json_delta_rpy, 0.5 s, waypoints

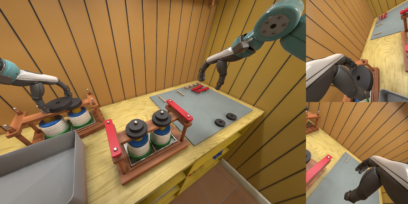R 540 -297 302, 0 0 -100, 98 21 0, 70, tips 15 4 124, 21 89 126, 4 89 125. L 543 297 255, 0 0 -100, -94 33 0, 71, tips 15 -3 124, 21 -90 126, 4 -88 126. Base. Head -8 36. Camera 186 -12 483, 80 -11 -59, -14 -99 0

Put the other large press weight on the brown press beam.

{"right": {"position": {"x": -0.4, "y": -0.5, "z": 0.1}, "thumb": {"thumb_x": 0.1, "thumb_y": 0.3, "thumb_z": 0.4}, "index": {"index_x": 0.0, "index_y": 0.2, "index_z": 0.0}, "middle": {"middle_x": 0.0, "middle_y": 0.2, "middle_z": 0.0}}, "left": {"position": {"x": 61.1, "y": 137.3, "z": -12.3}, "rotation": {"roll": 1.8, "pitch": -1.4, "yaw": -9.6}, "grip": 0.58, "thumb": {"thumb_x": 0.6, "thumb_y": -27.9, "thumb_z": -2.8}, "index": {"index_x": -0.4, "index_y": 17.2, "index_z": -0.2}, "middle": {"middle_x": 0.1, "middle_y": 11.2, "middle_z": -1.8}}}
